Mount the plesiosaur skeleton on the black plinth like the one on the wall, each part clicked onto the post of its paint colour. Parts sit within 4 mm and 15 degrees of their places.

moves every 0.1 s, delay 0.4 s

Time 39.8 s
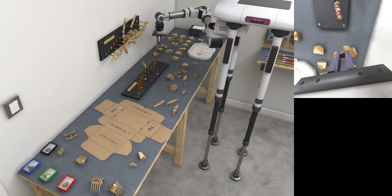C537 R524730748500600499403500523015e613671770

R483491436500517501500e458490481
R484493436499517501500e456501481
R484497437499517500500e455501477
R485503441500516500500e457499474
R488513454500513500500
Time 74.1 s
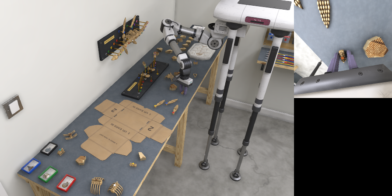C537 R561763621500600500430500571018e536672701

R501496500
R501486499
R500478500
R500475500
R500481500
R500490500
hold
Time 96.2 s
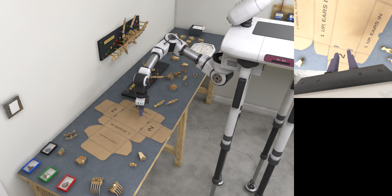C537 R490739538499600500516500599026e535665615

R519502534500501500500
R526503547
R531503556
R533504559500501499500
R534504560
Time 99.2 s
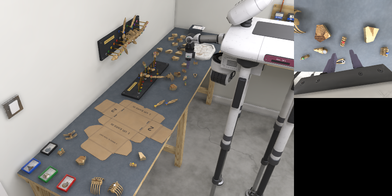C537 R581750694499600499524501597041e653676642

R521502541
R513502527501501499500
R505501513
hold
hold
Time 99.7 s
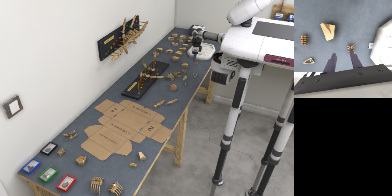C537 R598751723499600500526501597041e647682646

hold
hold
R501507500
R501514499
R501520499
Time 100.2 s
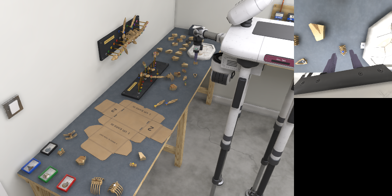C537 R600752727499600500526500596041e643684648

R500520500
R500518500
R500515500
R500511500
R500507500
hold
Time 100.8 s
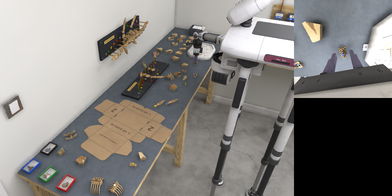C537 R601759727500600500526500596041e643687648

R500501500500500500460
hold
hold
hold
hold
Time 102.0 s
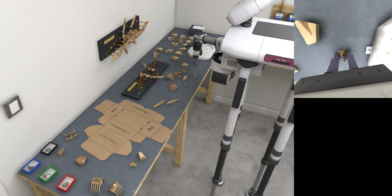C537 R601763727499600500527500596025e643689649

hold
hold
hold
R498494499500502500500
R492487496500505500500
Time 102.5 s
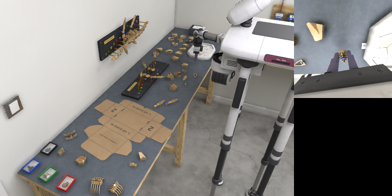C537 R601754727499600500526500596025e643684648

R477483488500512500500
R462483479500519500500
R449484475500525500500
R443484475499528500500
R439486476499530500500
R439486478500530500500
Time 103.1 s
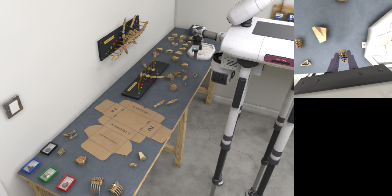C537 R597749725499600500534500594025e643682648

R438486480500530500500
R437486483500531500500
R436487485500531500500
R436488486500530500500
R436488488500530500500
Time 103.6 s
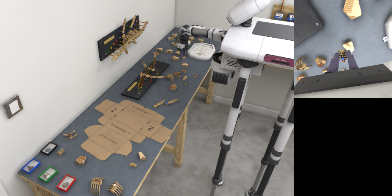C537 R568742713500600500574500567025e632674651

R437489491500530500500
R441492494501527501500
R450497497501523501500
R468504499500515500500
R484508500500508500500
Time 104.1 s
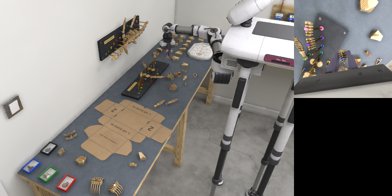C537 R535735706500600499598500520025e608671654

R495507500
hold
R500500500500500500500
hold
hold
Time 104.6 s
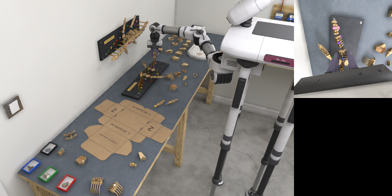C537 R514734705499600499599501486025e587673653

R501502500501501500500
R502504500
R502506500
R501507500500501500500
R500506500
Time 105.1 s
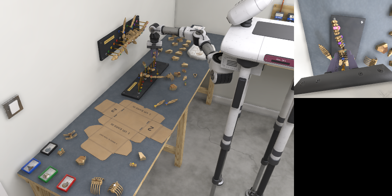C537 R513735705499600499599501485025e587673653

hold
hold
hold
R500505500
R500510500
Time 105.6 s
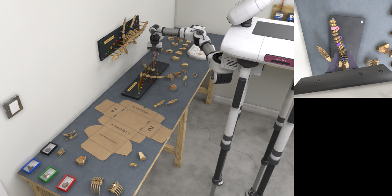C537 R514738705499600500599501483025e588674653

R500514500
R500519500
R500520500
R500518500
R500512500
R500505500
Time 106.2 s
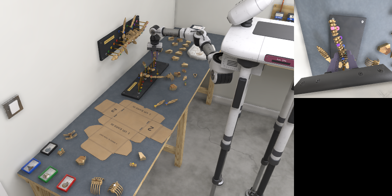C537 R514739705498600500599502483025e588675653

R500501500
R500499500
R500498500
hold
hold
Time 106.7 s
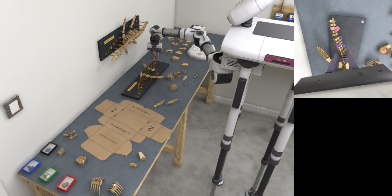C537 R514739705498600500599502483025e588675653

hold
hold
R500500500500500500500
hold
hold
hold
hold
hold
hold
hold
R500500500500500500510
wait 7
R500498500
R500490500
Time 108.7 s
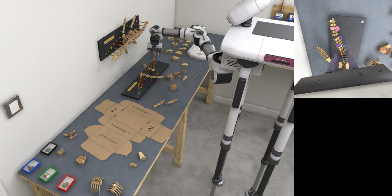C537 R514739705499600500599501483025e589675653

R502480500499500499500
R509472498
R518472496
R536483492
R550497488
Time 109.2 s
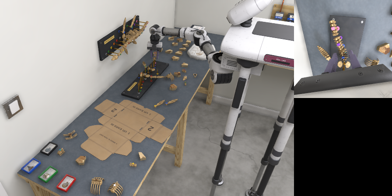C537 R514736705499600500599501483035e589674653

R560509486500501500500
R563515485500501500507
R564519485
R564520485
R564521485499501500500
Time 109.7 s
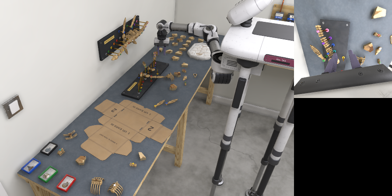C537 R530728701499600500599501483035e603666653

R563522485
R562523485
R561523485
R558523486499501500500
R551522487
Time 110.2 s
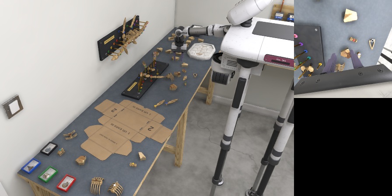C537 R562738693499600500598501481042e635663647

R535520491
R519515496
R507508499
R502503500
hold
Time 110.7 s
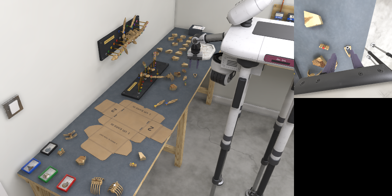C537 R589748686499600500598501480042e659665634

hold
R499506500
R499513500
R499518500
R499519500
R499517500
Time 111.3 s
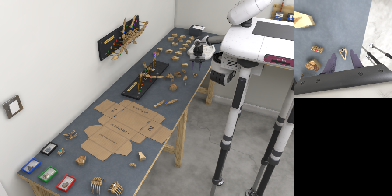C537 R594753685499600500598501481042e662666632

R499514500
R500509500
R500505500
R500502500
hold
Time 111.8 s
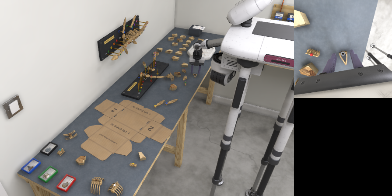C537 R594761685499600500598501480042e661670634

hold
R500501500500500500460
R500501500500500500460
R500501500500500500460
hold
R500501500500500500461
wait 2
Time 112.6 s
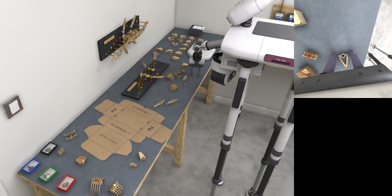C537 R594763685499600500598501480042e661671635

hold
R500496500
R500486500
R500478500e503492495
R500475500
R500481500
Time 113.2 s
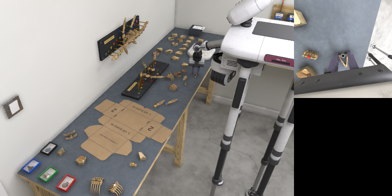C537 R594763685499600500598501480027e661671635

R500490500
hold
hold
R497495498
R492489495500501500500
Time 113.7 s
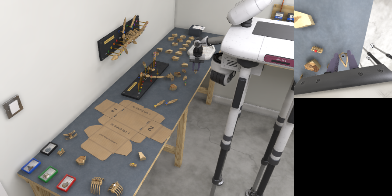C537 R594753685499600500598501481027e662667633

R479486487
R465486478500502500500e488498509
R453487471500502500500e483503514
R449488467499503500500e477502517
R447489465499503500500
R446489465500503500500
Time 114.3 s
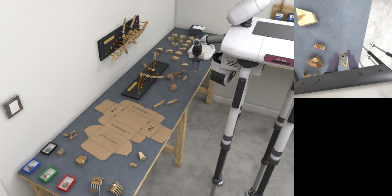C537 R590750682499600500598501479027e661665633

R446490465500503500500e464504520
R446490465500503500500e462511521
R447491466500503500500
R446491466500503500500
R446491466
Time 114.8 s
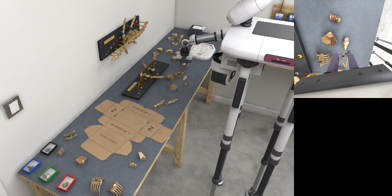C537 R564744666500600500597500475027e648663641

R446491466500503501500
R446491466500503501500
R446491465500503501500
R446492465499503500500
R447492466500503500500
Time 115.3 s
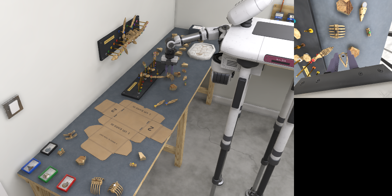C537 R536739649500600500595500470027e624664650

R447492466500503500500
R447493466500503501500
R451496469500502501500
R459499473500502501500
R473504483
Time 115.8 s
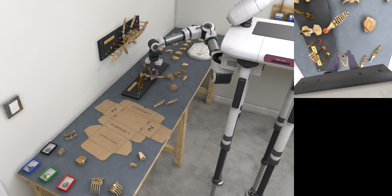C537 R508734632500600499594500465027e595661651

R487508491
R496507498
R499503499500500500500
hold
R500500500
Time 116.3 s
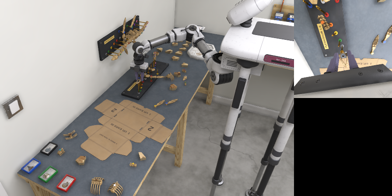C537 R486732618500600499592500461027e571662644

hold
R500502500
R500504500
R500507499e499506502
R500508500e499507502
R500510500
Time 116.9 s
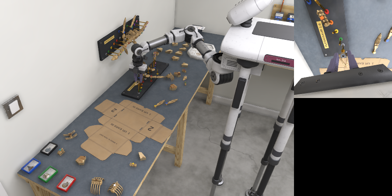C537 R484735617500600499592500461027e569663644

R500512500
R500513500
R500512500
R500514500
R500519500
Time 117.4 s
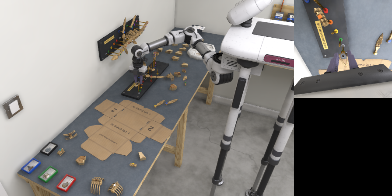C537 R484738617500600499592500461027e569666645

R501520500
R500518500
R500511500
R500503500
R500500500
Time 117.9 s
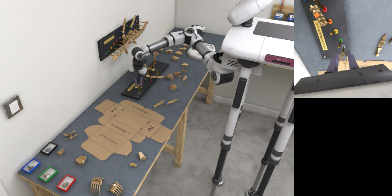C537 R484741617499600500592501461027e568667645

R500497500
hold
hold
hold
hold
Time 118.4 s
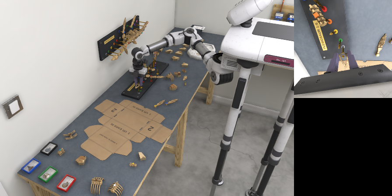C537 R484741617499600499592500461027e569667645

hold
R500500500
hold
hold
hold
R500500500500500500510
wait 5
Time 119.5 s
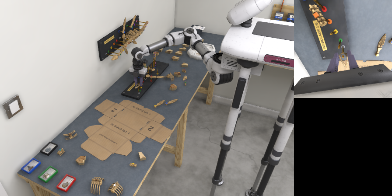C537 R484741617499600499592500461027e569667645

R501496500
R501487500500499500500
R502480499500494500500
R505480497500484500500
R509485494499473500500
R512492492498463500500
R514498492498457500500
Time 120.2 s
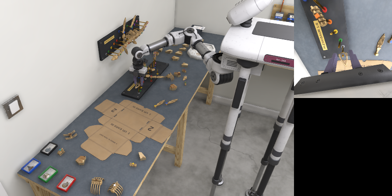C537 R484739617499600499592500461037e569666645

R516503491498455500500
R517505490498454499500
R518506489498454499500
R518506489498454499500
R519508490499454498500e505515506
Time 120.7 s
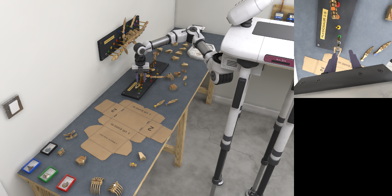C537 R489733614500600497599501511037e573665646

R520509489499454498500
R522510488499454498500
R524510487499455498493
R525512487500455498500
R527514485500454498500
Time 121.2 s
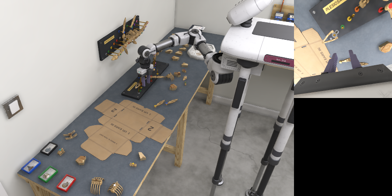C537 R498736608504600496561501580037e577671649

R531516483500454497500
R536518480501456498500
R542520477501460498500
R542520477500468499500
R532516482500480499500e505510503
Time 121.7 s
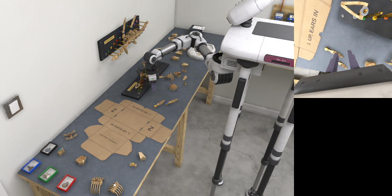C537 R510742601509600501484500599030e579676651

R520510489500491499500
R509505495
hold
hold
R499506500
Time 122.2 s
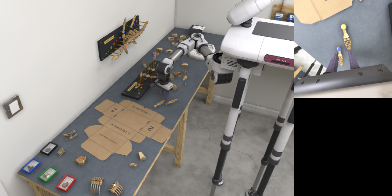C537 R529751591508599508429500571030e583680653

R498513500
R499518500
R500519500
R500517500
R500514500
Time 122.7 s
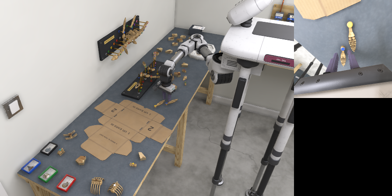C537 R531754589509599508428500569030e583681653

R500510500
R500506500
hold
hold
R500501500500500500470
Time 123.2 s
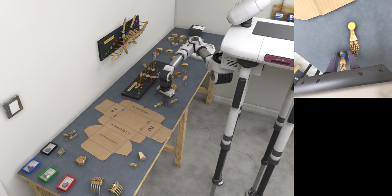C537 R531762589509599508428501569030e581686653

hold
hold
hold
hold
hold
R500499500
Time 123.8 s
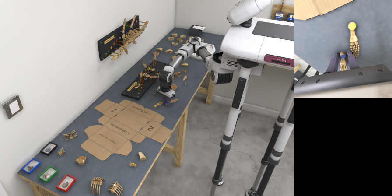C537 R530763590508599509428500569028e581686653

R500491500
R500482500
R500476500
R500477500
R500485500
hold
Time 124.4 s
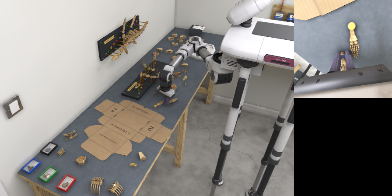C537 R530761589509599508428500569015e581686653

hold
hold
R499492501
R498484502
R493475511500499500500
R487471521500497500500
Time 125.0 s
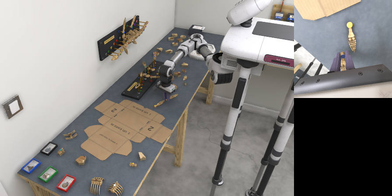C537 R531753589509599508428500569015e582681653

R478473535500494500500e514494502
R472478545500491500500
R468482551500487500500
R467484554500484500500
R466486554501479500500
